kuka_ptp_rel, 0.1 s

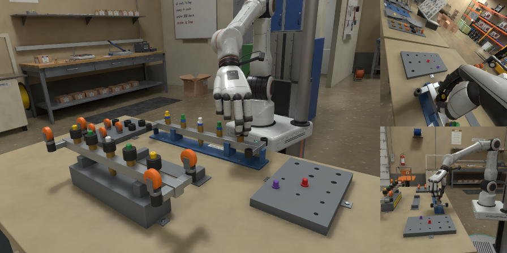R joints -22 -6 120 20 43 -60, 487 273 110, -2 3 -100, 63 77 1, 23, tips 21 44 177, 33 89 178, 9 89 178, -14 61 80, -31 59 72. Torso joints 403. Base. Camera 1085 815 402, -56 -76 -33, -79 61 -5

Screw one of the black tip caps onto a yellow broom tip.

PTP_REL {A1 -1.16, A2 -0.80, A3 0.95, A4 -3.61, A5 -2.57, A6 8.21}
GRIP(8.2)
